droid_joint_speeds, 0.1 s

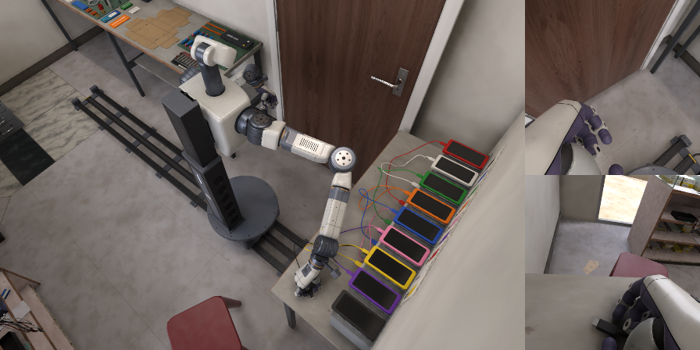R joints 74 65 123 86 -110 -33 72, -198 -734 776, -14 -35 -93, -93 36 0, 12, tips 18 28 106, 18 66 108, 7 44 74, -10 41 66, -21 39 60. L joints 15 27 -27 126 52 -96 54, 365 64 782, -51 -44 -74, -86 21 46, 14, tips 17 -26 106, 17 -67 108, 7 -43 74, -10 -40 66, -21 -39 60. Torso joints 604. Base. Camera -444 -924 2104, 31 45 -84, 72 -69 -10

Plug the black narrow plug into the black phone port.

[0.01, 0.00, -0.01, 0.01, 0.01, 0.00, -0.01, 0.94, 0.000, 0.000, 0.000, 0.000, -0.010, 0.001, 0.000, 0.000, 0.000, 0.000, 0.000, 0.000, 0.000, 0.000, 0.000, 0.00, 0.00, 0.00, 0.00, 0.00, 0.00, 0.00, 0.85, 0.000, 0.000, 0.000, 0.000, 0.000, 0.000, 0.000, 0.000, 0.000, 0.000, 0.000, 0.000, 0.000, 0.000, 0.000, 0.000, 0.000, 0.000, 0.00]
